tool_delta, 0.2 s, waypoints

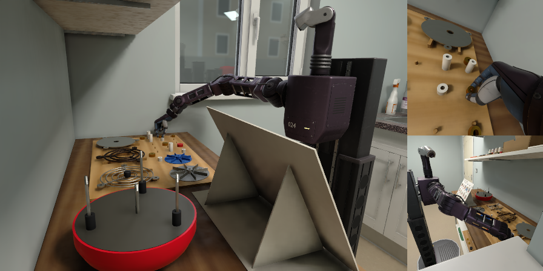R -218 352 1327, -4 97 -26, -99 0 15, 7, tips 13 23 105, 13 49 106, 5 37 62, -8 34 55, -18 33 49. Base. Camera 375, 1 25 97, 100 -2 0

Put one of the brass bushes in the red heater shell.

R502499495500500500493t501512496i502487495m500500497r500500498l501500498
